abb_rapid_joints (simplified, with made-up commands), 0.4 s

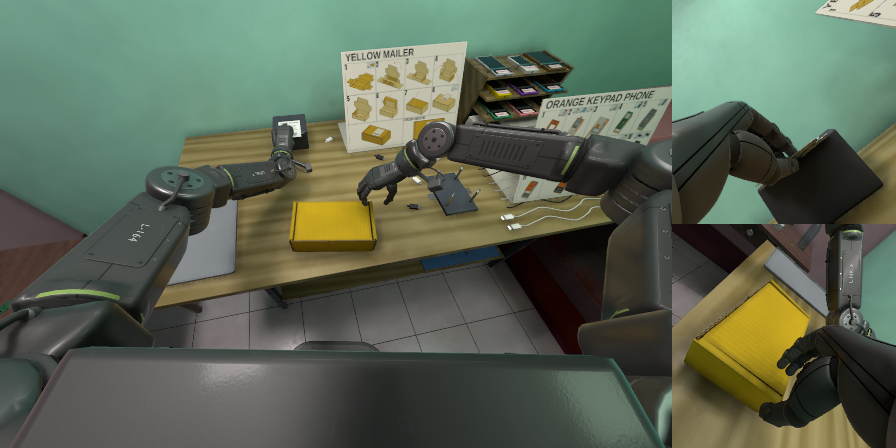R joints 90 45 -105 98 118 -48 -52, 487 -97 101, 0 2 -100, -1 100 2, 40, tips 13 13 105, 18 65 105, 4 66 106, -11 66 102, -23 68 92. L joints 73 16 -116 46 -31 -49 140, 782 164 79, 82 5 -57, -57 -4 -82, 0, tips 13 -35 104, 18 -46 106, 3 -47 106, -10 -44 102, -23 -42 92. Torso joints 700. Base. Head 1 57. Camera 123 0 556, 54 1 -84, 1 -100 0
T_ROB_R: MoveAbsJ [90.0,44.6,-104.8,97.9,118.0,-47.7,-52.1], v10, fine, tool0;
T_ROB_R: g_MoveTo 40.2;
T_ROB_R: Set_thumb [12.7,12.8,104.5];
T_ROB_R: Set_index [17.7,65.3,105.4];
T_ROB_R: Set_middle [3.8,65.9,105.7];
T_ROB_R: Set_ring [-10.6,66.1,101.6];
T_ROB_R: Set_little [-22.9,67.8,91.6];
T_ROB_L: MoveAbsJ [72.8,15.7,-115.8,46.0,-30.8,-48.7,140.1], v10, fine, tool0;
T_ROB_L: g_MoveTo 0.0;
T_ROB_L: Set_thumb [12.9,-34.9,103.9];
T_ROB_L: Set_index [18.1,-46.3,105.9];
T_ROB_L: Set_middle [3.0,-46.9,105.5];
T_ROB_L: Set_ring [-10.4,-44.5,102.4];
T_ROB_L: Set_little [-22.8,-42.0,91.9];
Set_torso [699.7];
Set_base [0.0,0.0,0.0];
Set_head [0.8,57.1];

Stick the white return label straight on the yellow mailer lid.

T_ROB_R: MoveAbsJ [90.1,44.6,-104.8,98.1,117.9,-47.7,-52.0], v10, fine, tool0;
T_ROB_R: g_MoveTo 40.4;
T_ROB_R: Set_thumb [12.8,12.7,104.5];
T_ROB_R: Set_middle [3.7,66.3,105.7];
T_ROB_R: Set_ring [-10.6,66.2,101.6];
T_ROB_R: Set_little [-22.9,68.2,91.7];
T_ROB_L: MoveAbsJ [75.6,17.6,-114.6,49.9,-28.2,-48.0,136.4], v40, fine, tool0;
T_ROB_L: Set_thumb [13.8,-44.3,100.3];
T_ROB_L: Set_index [17.3,-37.9,102.9];
T_ROB_L: Set_middle [3.3,-41.3,103.5];
T_ROB_L: Set_ring [-9.9,-41.0,100.9];
T_ROB_L: Set_little [-22.8,-41.9,91.9];
Set_base [0.1,-0.1,0.0];
Set_head [0.7,57.1];
